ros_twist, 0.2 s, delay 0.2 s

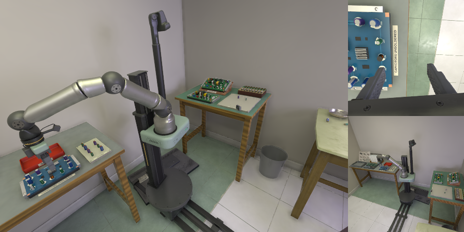R -173 -596 135, 0 0 -100, 100 -7 0, 70. Base. Camera 604 -721 607, -49 73 -47, 85 52 -8

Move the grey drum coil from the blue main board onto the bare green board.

twist: {linear: {x: 0.000, y: 0.000, z: 0.000}, angular: {x: 0.00, y: 0.00, z: 0.00}}
gripper: {position: 0.070}
cmd_vel: {linear: {x: 0.000, y: 0.000}, angular: {z: -0.17}}
